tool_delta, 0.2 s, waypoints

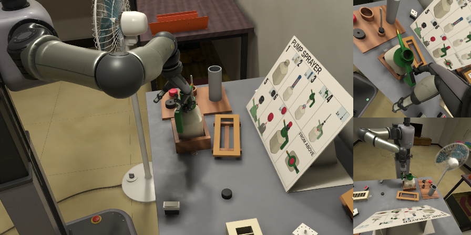R -63 610 907, -46 89 -5, 88 46 11, 81, tips 13 -9 104, 20 88 105, 5 89 105, -8 34 55. Base. Camera 796, -5 59 81, 100 8 0

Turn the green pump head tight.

R546464520500491485500t500500500i500500501m500499501r500500500
